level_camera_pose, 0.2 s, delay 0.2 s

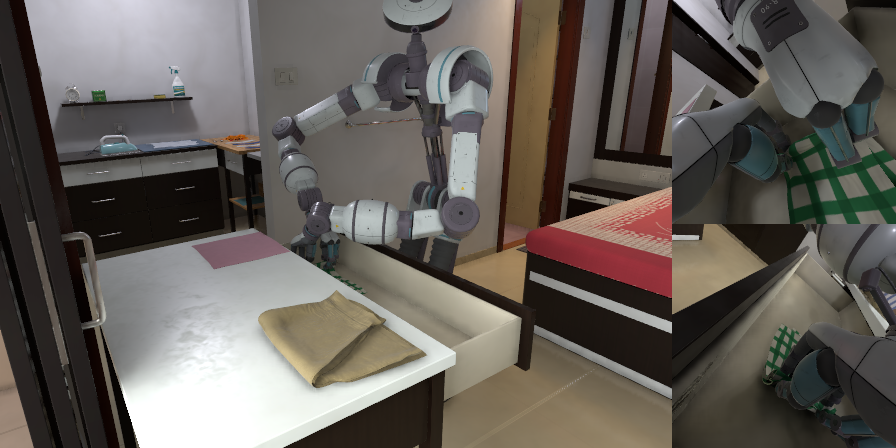R -54 664 1616, -8 99 -5, 52 0 -86, 2, tips 22 49 151, 28 71 154, 7 71 154. L -143 666 1558, -9 99 -8, 63 0 -78, 0, tips 23 -51 152, 33 -69 154, 6 -69 153. Base. Camera 1394, -1 30 95, 100 3 0
R487666654492599495552500414002t500500500i500500500m500500500 L464666639491599492563500422000t500500500i500500500m500500500 B500500500

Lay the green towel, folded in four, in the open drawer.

R486668656492599495552500414000t504529487i501478491m500490496 L463669641490599492563500422000t502471486i496520491m501509495
